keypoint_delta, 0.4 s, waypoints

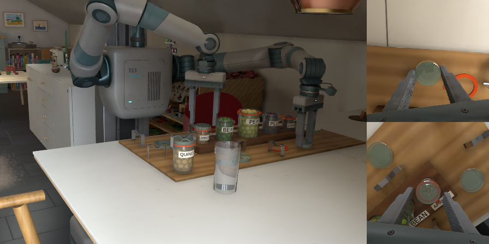R 78 315 1301, 0 100 0, -95 0 31, 67. L 439 389 1337, 0 100 0, -73 0 -69, 55. Base. Camera 1171, 1 24 97, 100 -3 0

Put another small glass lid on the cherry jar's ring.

R514476584509500525491500476 L495450557516501501486500501 B500500500
